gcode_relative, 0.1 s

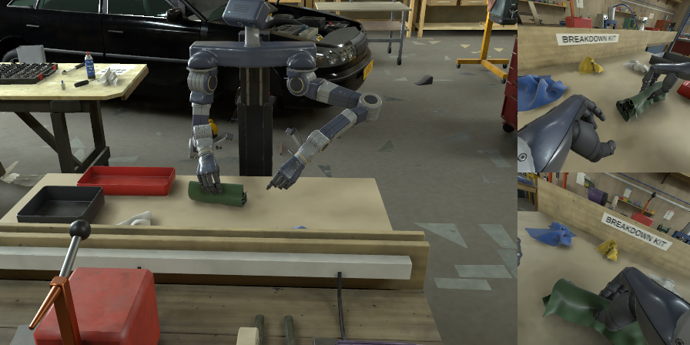R 503 -100 880, 19 29 -94, 98 -1 19, 7, tips 15 26 125, 20 52 126, 3 45 124, -12 49 120, -27 50 109. L 468 97 892, -19 -61 -77, -95 30 -1, 25, tips 15 -19 124, 15 -75 125, 6 -44 74, -10 -40 66, -21 -39 59. Base. Camera 2180 154 1744, -90 -6 -43, -6 100 -1

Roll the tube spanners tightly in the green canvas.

T1 G91 G1 X2.1 Y-0.1 Z0.2 A-0.1 B0.8 C-0.2 S0.3
T2 G91 G1 X0.0 Y0.0 Z0.0 A0.0 B0.0 C0.0 S24.8
